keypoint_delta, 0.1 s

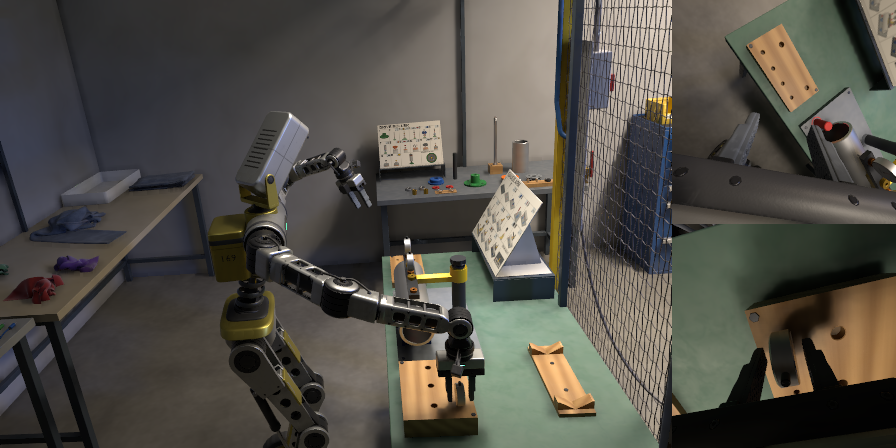R 225 913 1139, 0 100 0, -100 0 5, 42. L 37 676 1987, 41 91 3, 61 -25 -75, 56. Base. Camera 1775, -3 35 94, 100 10 0

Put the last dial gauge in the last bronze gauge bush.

R500500500463500502536500498 L500500500 B500500500
